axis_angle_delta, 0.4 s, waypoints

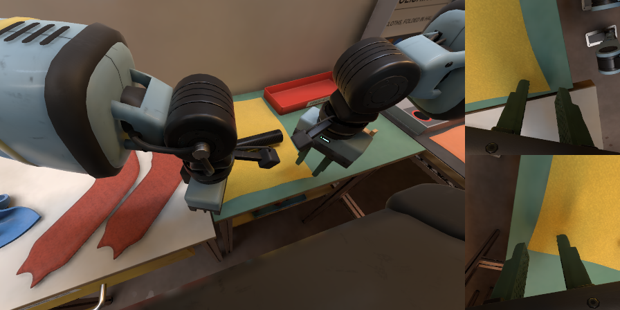R 367 -253 860, 1 1 -100, 90 45 2, 32. L 359 -34 853, 0 1 -100, -89 45 0, 30. Base. Head -18 54. Camera 218 -23 1185, 57 -18 -80, -31 -95 0

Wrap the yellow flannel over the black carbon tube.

right position: -0.7 -0.8 -2.3; rotation: -0.97 0.16 0.19 0.6; gripper: 2.9
left position: 0.0 -0.4 -1.7; rotation: -0.04 -0.09 -1.00 0.4
base: 0.0 0.0 0.0
head: 0.1 -0.2
